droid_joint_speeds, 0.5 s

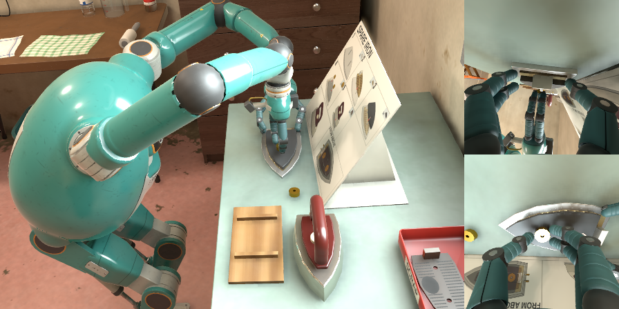R joints 158 52 -113 99 -54 72 148, 491 -59 48, 0 0 -100, -13 99 0, 24, tips 0 -21 145, 12 20 146, -12 20 146. L joints 112 79 -77 110 -43 45 39, 491 51 25, -5 -79 -61, 100 -1 -7, 76, tips 0 47 145, 12 -46 147, -12 -46 147. Torso joints 322. Base. Camera 495 -1163 830, -10 80 -59, 99 5 -9

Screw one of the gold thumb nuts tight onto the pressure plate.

[-0.24, 0.06, 0.35, -0.01, -0.21, 0.21, -1.97, 0.81, 0.000, 0.000, 0.000, 0.000, 0.000, 0.000, 0.000, 0.000, 0.000, 0.01, 0.00, 0.00, 0.00, 0.00, 0.00, 0.00, 0.39, 0.000, -0.002, 0.001, 0.000, 0.000, 0.000, 0.000, 0.000, 0.000, -0.003, 0.000, 0.000, 0.000]
